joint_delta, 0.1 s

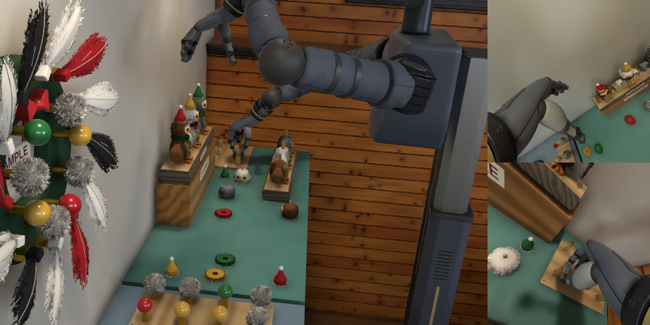R joints 51 63 -77 92 45 -38 43, 562 -358 60, 0 0 -100, 100 7 0, 5, tips 15 33 124, 16 62 125, 6 44 73, -10 41 65, -21 39 59. L joints 103 37 -70 102 72 -98 60, 554 134 482, 0 0 -100, -100 0 0, 96, tips 15 12 123, 21 -106 124, 4 -106 125, -13 -107 122, -28 -104 102. Torso joints 785. Base. Camera 198 1539 775, 17 -91 -37, -98 -20 5

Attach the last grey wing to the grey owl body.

R507507503511509490495495t501515495i501488496m500500497r500500497l501500498 B500500500
